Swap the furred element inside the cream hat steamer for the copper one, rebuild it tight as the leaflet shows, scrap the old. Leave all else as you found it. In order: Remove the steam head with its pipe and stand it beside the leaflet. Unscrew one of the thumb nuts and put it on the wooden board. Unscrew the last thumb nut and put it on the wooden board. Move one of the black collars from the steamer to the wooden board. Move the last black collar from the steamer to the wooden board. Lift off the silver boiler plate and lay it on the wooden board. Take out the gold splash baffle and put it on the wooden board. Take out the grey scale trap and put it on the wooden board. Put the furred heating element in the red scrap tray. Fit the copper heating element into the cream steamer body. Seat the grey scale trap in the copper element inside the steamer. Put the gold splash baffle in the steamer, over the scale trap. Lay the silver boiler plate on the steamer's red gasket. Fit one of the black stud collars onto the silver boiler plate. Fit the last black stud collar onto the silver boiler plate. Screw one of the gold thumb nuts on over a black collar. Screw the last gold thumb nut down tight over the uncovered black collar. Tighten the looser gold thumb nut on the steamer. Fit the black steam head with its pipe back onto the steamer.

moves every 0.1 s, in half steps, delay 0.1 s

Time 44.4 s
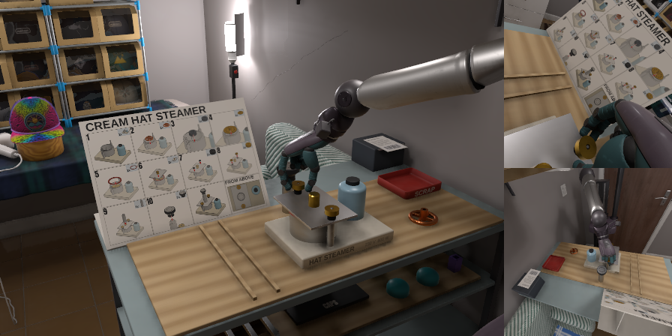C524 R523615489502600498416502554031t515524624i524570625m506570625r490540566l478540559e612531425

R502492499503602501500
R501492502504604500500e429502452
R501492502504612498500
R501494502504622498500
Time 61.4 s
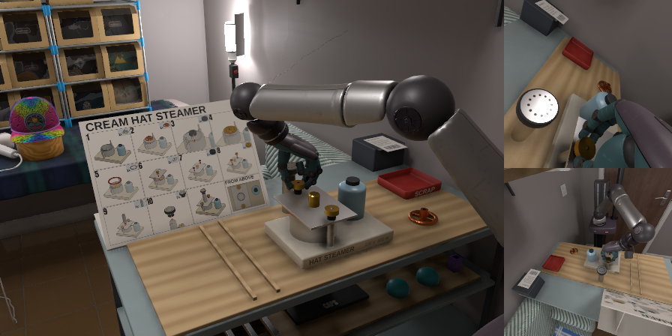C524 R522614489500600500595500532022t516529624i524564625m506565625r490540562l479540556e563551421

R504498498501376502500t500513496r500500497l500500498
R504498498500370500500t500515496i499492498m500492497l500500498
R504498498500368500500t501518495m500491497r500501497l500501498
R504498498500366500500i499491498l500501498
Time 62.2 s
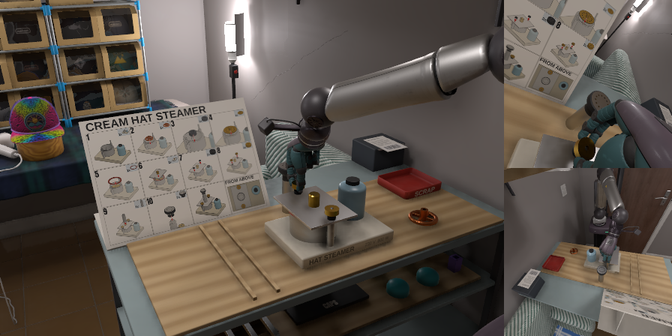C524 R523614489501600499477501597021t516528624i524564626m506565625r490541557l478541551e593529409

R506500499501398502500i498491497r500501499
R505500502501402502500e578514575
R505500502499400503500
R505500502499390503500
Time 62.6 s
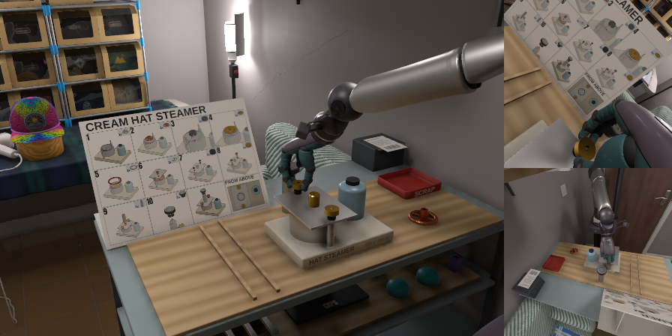C524 R523614488502600500426501567021t515528624i524563625m506565625r490542556l478541551e605528416

R505498502497380503500
R505498502497374503500
R505496502497370503500
R505496502497368503500
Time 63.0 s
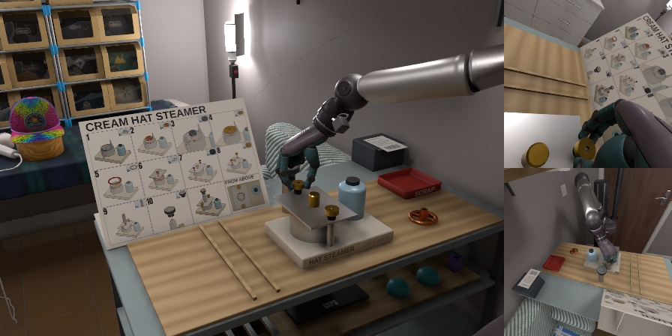C524 R523614489502600501400502504021t515528624i524563625m506565625r490542556l478541551e617538437

R505496502497368503500
R503496503496368502500
R503496503498380501500
R504498500497420499500
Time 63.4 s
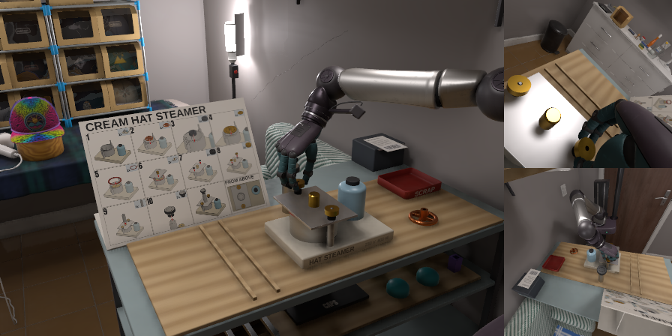C524 R523613489500600501426501432021t515528624i524563625m506565625r490542556l478541551e613556455

R504498500497460499500
hold
Rt500517495r500501500
Rt500512496i499494498m500494497
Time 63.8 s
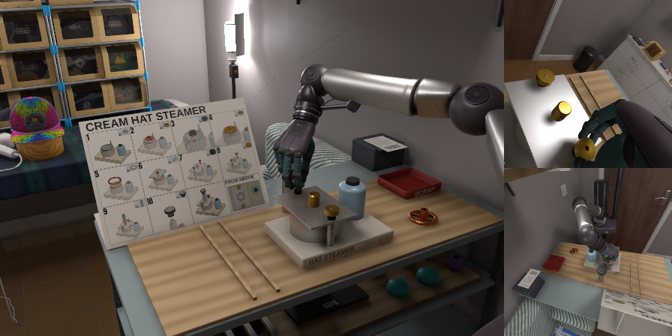C524 R523613489500600500446500416021t515528624i524563625m506565625r490542556l478541551e604564460

hold
R502490499
R502478499
R502466499
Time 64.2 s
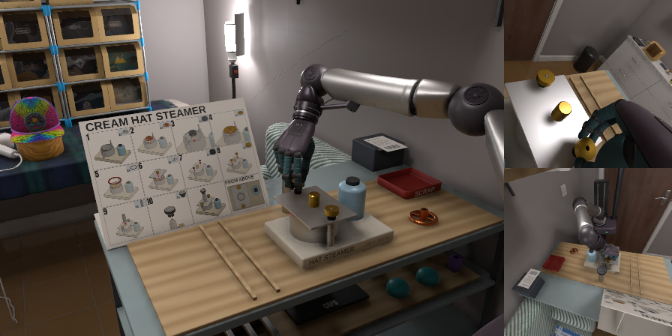C524 R523612489500600500446500416022t514528624i524564625m507566625r490543556l478541551e604564460

R502460499501502502500
R505456502501518502500
R507452506500542500500t502513497m499493498
R514454512500560500500
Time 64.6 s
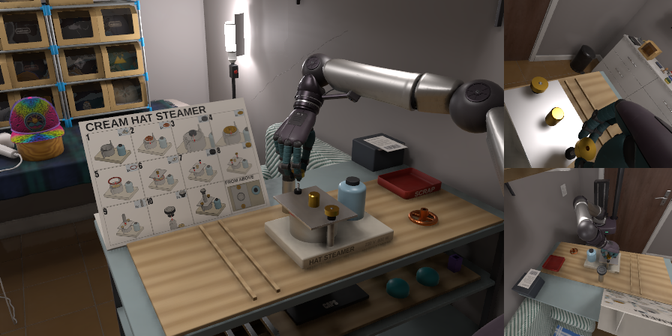C524 R523606489500600500442500419022t514528624i524563625m507566625r490543556l478541551e604562459

R519462518500570500500
R524472527500574500500
R528482534500574500500t503513497
R533494540500574500500
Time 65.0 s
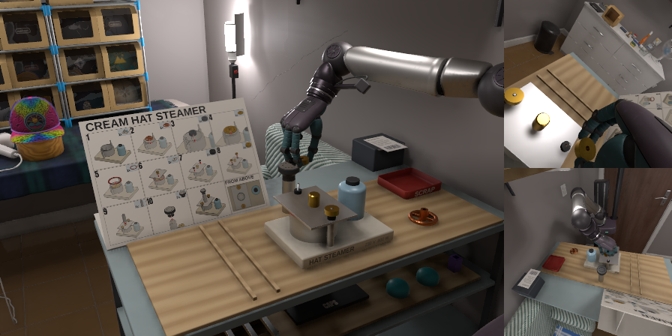C524 R526600493501600500414500449022t514528624i524563625m506565625r490543556l478541551e613553453

R535504546501574502500t503515496i498493498m500492497
R539514551501574502500t502517495i498492498m500491497
R542524552503574501500t502519495i498491498e534466463
R543536554502574499500e524470464
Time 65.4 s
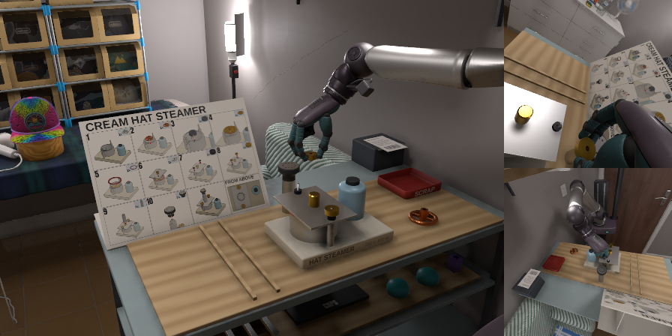C524 R532601501500600499400500490021t515528624i523564625m506565625r490543556l478541551e621545446

R542544552500572500500i499491497
R539554551500572500500
R538562549503574501500
R534572544503574501500
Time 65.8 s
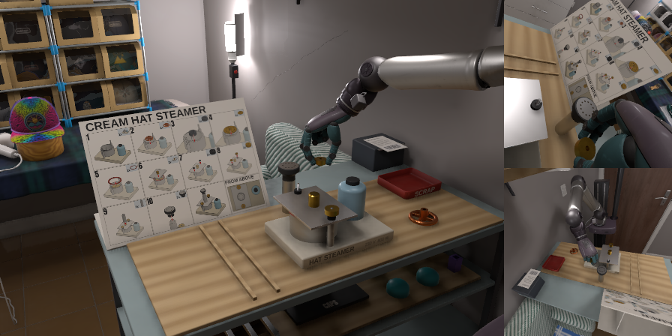C524 R539609510500600499406501533021t515528624i524563625m506565626r490543556l478541551e624541440

R533578540502574499500
R528588534502572499500
R523594527502572499500
R514592518502566499500
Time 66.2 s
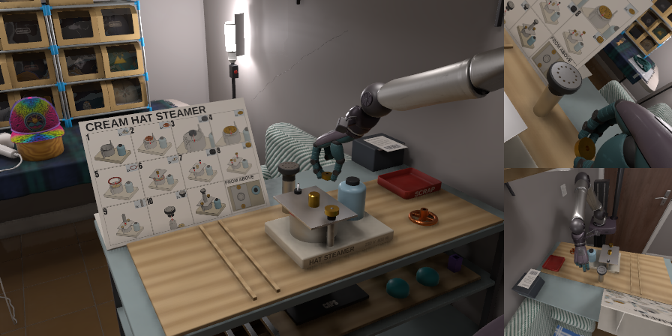C524 R544624517500600499429501570021t515528624i524563625m506565626r490543556l478541551e617537436

R508582509502558499500
R504564505502540499500
R502548499502522499500
R502530499
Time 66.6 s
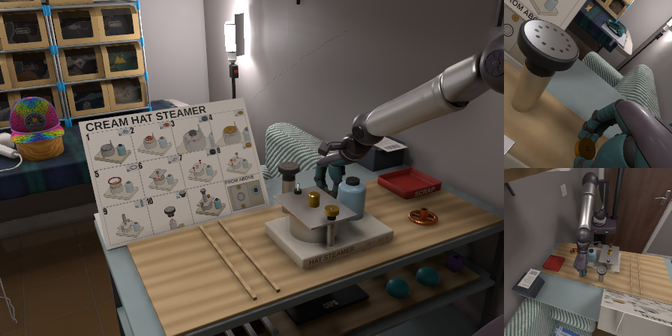C524 R546637519500600499454500589021t515528624i524563625m506565626r490543556l478541551e602537434

Rt501514496i498493498m500492497
R502504499t501512496i498494498m500493497
hold
hold
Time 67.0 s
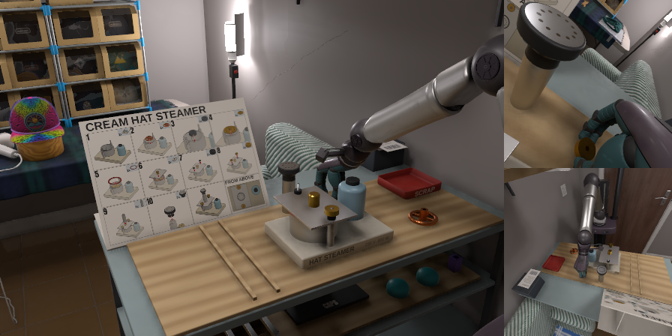C524 R546640519500600500456500590022t515528624i523564625m507565625r490543556l478541551e599538434

Rm500494498
Rt501509498i500496499m500496499
Rt500502500i500499500m500499500
Rt500498500i500502500m500501500
Rt500496500i499504500m500503500
Rt500495500i499505500m500505500
hold
Rt500499500i500503500
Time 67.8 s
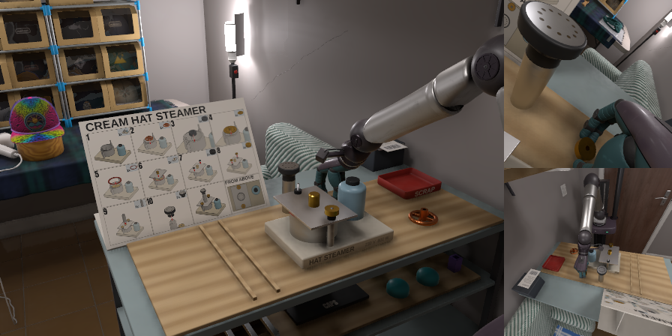C524 R546640519500600500456500590029t515524624i523567625m507568625r490543556l478541551e599538434

Rm500502500
R502492499500502500500m500502500
R502472499500504500500
R501442497500510500500i500501500r500499502l500499501
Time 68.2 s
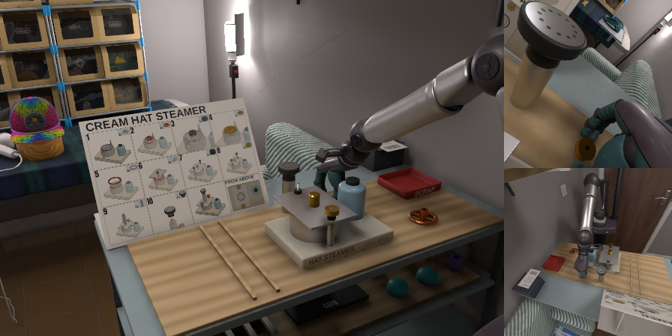C524 R546640519500600500457500590033t515523624i523570625m507571625r490543556l478541551e599538434

R500412489500524500500i501501500r500497503
R498392479500538500500t500499500i501501500r500497504l500498505
R495382463500550500500r500499506
R494382446500558500500r500500505
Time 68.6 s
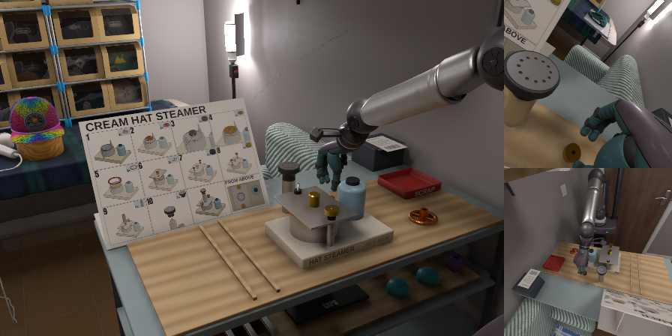C524 R546625517500600500471500596034t515523624i523571625m507572625r490540560l478540554e597534426

R493388429502564499500r500499503l501500502
R491400413502566499500r500500502l501500502
R489416398500568500500r500500502
R488432386499568498500l500500502
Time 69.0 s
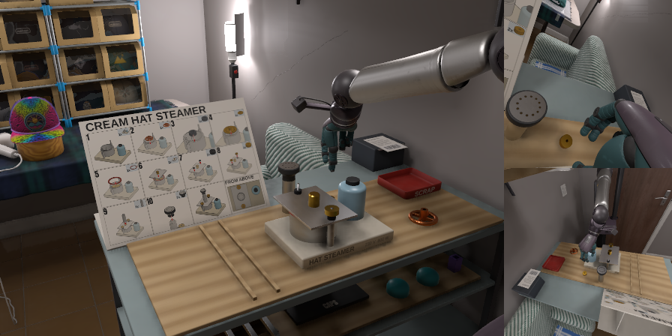C524 R544607505499600500507500600035t515522624i524571625m507572625r490540564l479539558e593529409

R487448377499570498500l500500502
R487464373499570498500r500500501
R487480373499572498500
R488496377499572498500
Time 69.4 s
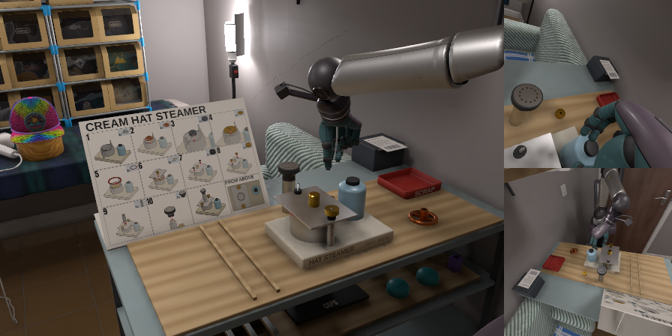C524 R541599484499600500546500589035t515522624i524571625m507572625r490540566l479539560e593526399

R488510386499572498500
R489526398497572499500e462514499
R492540416497572499500
R496550439497568499500
